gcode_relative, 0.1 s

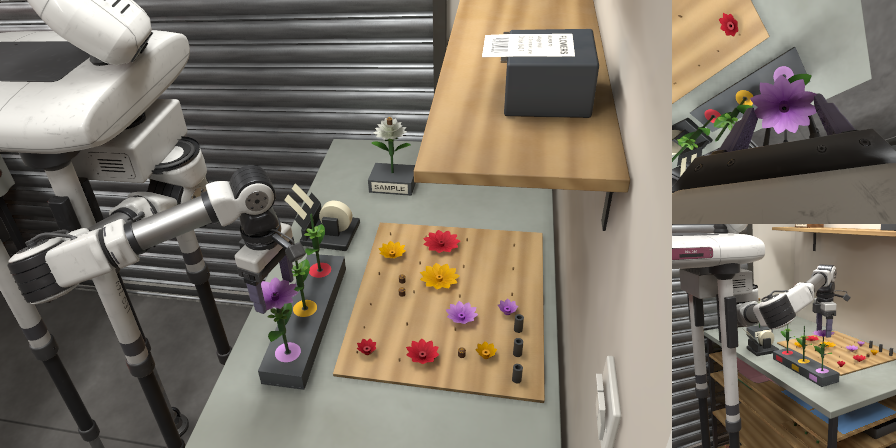R 503 -183 210, 0 0 -100, -26 -97 0, 79. Base. Camera 910 -976 997, -26 76 -60, 96 25 -10

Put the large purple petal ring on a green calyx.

G91 G1 X0.4 Y0.4 Z-2.0 A0.0 B0.0 C0.0 S77.0
